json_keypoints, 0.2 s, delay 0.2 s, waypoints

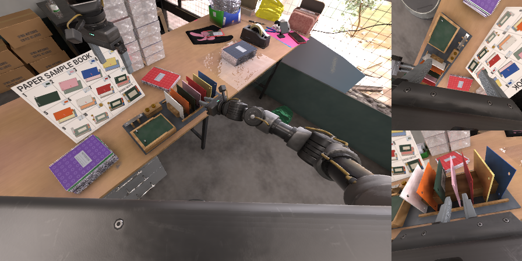R 660 -26 837, 64 64 -43, 70 -71 0, 26. L 575 284 1101, 0 0 -100, 42 91 0, 110. Base. Camera 119 2 1427, 52 1 -85, 2 -100 0
{"right": {"points": [582.6, -102.4, 888.2, 643.9, -9.9, 837.1, 675.9, -42.3, 837.1]}, "left": {"points": [575.1, 284.2, 1221.3, 602.4, 343.4, 1101.4, 547.6, 225.5, 1101.2]}, "base": [0.0, 0.0, 0.000]}

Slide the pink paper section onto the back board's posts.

{"right": {"points": [619.0, -66.3, 882.5, 680.4, 26.0, 831.3, 712.4, -6.4, 831.5]}, "left": {"points": [572.8, 257.3, 1202.3, 619.0, 303.4, 1082.4, 526.5, 212.1, 1082.2]}, "base": [0.0, 0.0, 0.001]}
